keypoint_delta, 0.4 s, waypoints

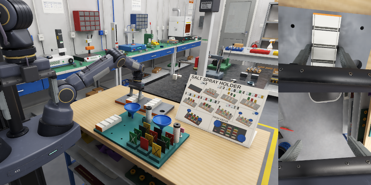R -281 220 431, 0 100 0, 65 0 76, 110. L -29 560 1232, -12 98 -17, -82 0 58, 66. Base. Camera 601, 0 39 92, 100 0 0

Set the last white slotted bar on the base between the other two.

R500500500500500499500500499 L500492500500500500500500500 B500500499
